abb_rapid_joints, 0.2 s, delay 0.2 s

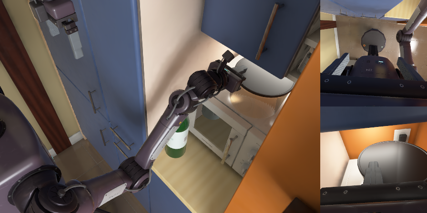R joints 49 -5 0 89 14 -63 -14, 761 -219 433, 96 -3 -27, -3 -100 0, 0. L joints 169 15 -124 78 46 115 -82, 301 26 635, 0 0 -100, 0 -100 0, 110. Torso joints 832. Camera 117 -536 1040, 42 48 -77, 75 -66 0
T_ROB_R: MoveAbsJ [48.5,-5.0,0.0,88.9,14.2,-62.6,-14.4], vmax, fine, tool0;
T_ROB_R: g_MoveTo 0.0;
T_ROB_L: MoveAbsJ [169.0,15.5,-124.4,78.5,45.8,115.2,-82.0], vmax, fine, tool0;
T_ROB_L: g_MoveTo 110.0;
Set_torso [832.2];

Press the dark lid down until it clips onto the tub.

T_ROB_R: MoveAbsJ [46.6,-4.6,2.3,89.7,13.1,-66.7,-15.3], vmax, fine, tool0;
Set_torso [830.7];
